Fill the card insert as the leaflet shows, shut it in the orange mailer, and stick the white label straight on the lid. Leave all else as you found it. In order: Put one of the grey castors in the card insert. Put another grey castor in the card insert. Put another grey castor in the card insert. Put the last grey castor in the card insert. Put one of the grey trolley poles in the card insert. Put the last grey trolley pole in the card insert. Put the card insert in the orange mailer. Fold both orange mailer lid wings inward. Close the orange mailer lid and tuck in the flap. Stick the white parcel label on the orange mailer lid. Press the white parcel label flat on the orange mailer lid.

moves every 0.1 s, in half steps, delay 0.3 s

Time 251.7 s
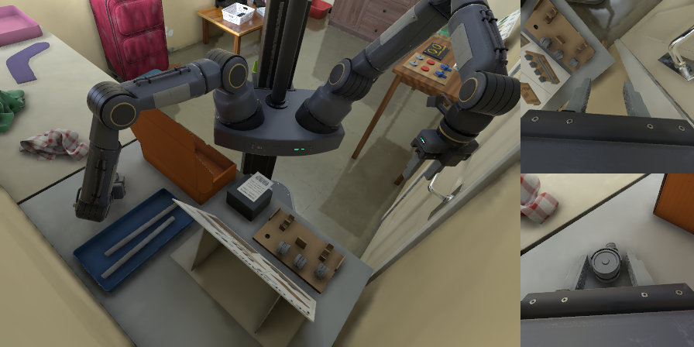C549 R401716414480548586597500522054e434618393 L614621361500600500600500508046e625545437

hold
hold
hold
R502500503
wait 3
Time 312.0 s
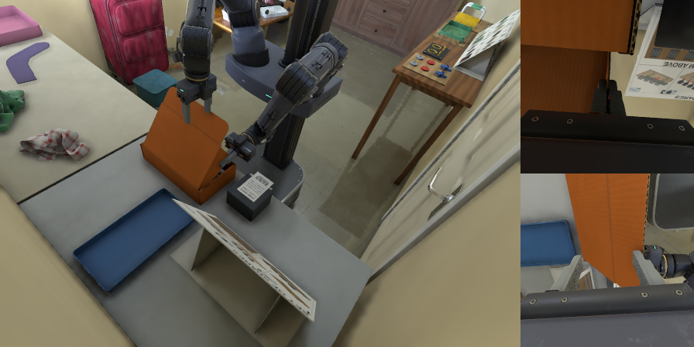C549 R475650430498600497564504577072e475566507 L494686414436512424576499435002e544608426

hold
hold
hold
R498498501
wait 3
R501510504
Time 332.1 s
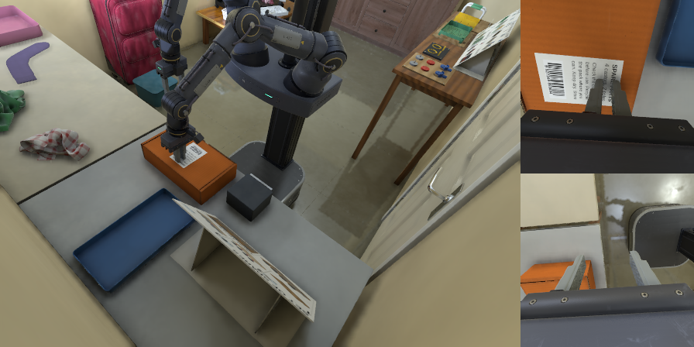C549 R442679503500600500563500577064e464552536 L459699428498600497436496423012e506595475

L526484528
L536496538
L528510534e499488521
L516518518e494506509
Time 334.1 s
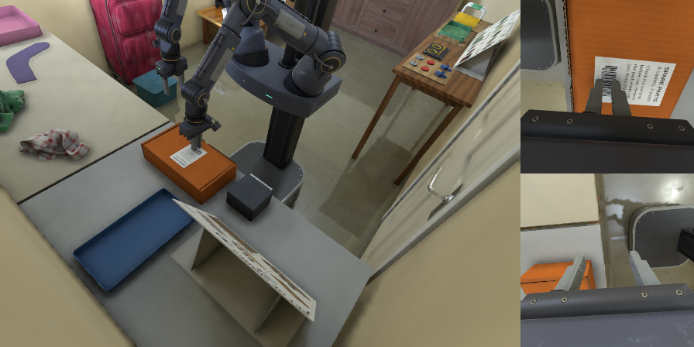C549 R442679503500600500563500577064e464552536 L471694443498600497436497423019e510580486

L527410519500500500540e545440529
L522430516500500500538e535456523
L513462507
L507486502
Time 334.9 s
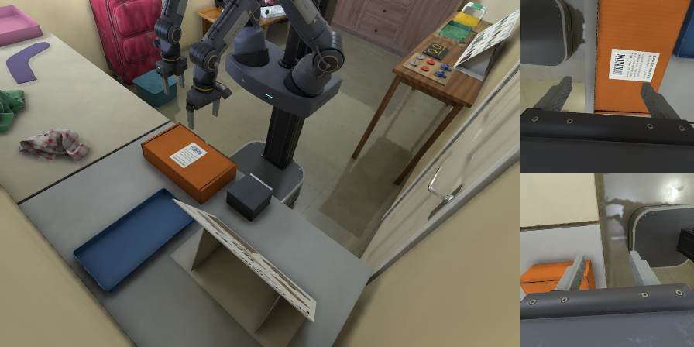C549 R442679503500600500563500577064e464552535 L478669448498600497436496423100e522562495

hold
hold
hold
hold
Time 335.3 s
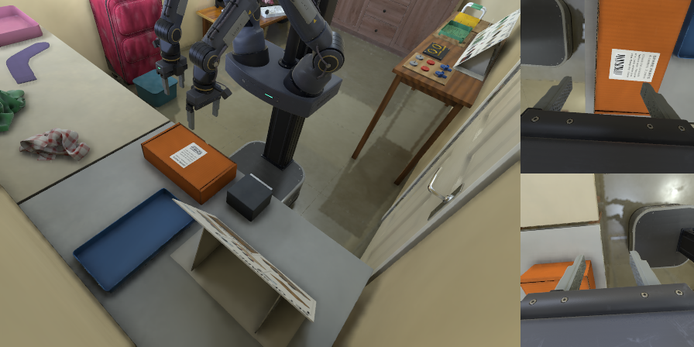C549 R442679503500600500563500577064e464552536 L478669448498600497436496423100e522562495

hold
hold
hold
hold
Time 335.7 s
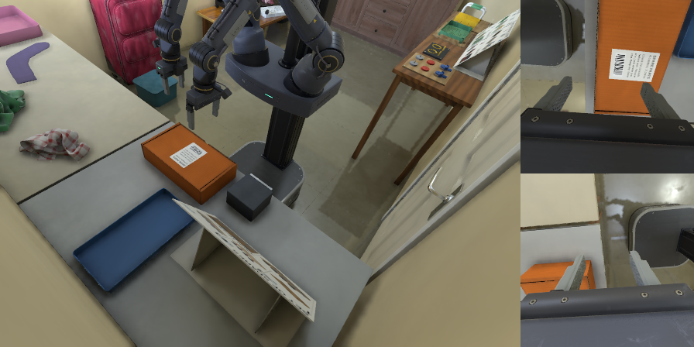C549 R442679503500600500563500577064e464552536 L478669448498600497436496423100e522562495

done
